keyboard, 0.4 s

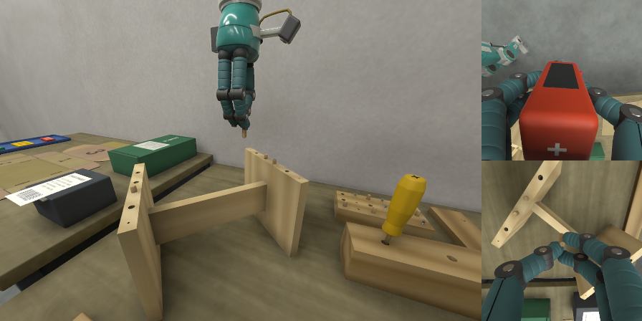R 0 43 295, 1 100 -4, -37 -4 -93, 0, tips 0 -7 145, 12 9 147, -12 2 144. L -527 -65 -33, -1 100 -2, -84 1 54, 35, tips 0 25 144, 12 -27 146, -12 -27 146. Base. Head 0 22. Camera 1069, 0 38 93, 100 0 0

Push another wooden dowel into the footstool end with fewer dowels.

R> a92 f10 s20 q1 L> x15
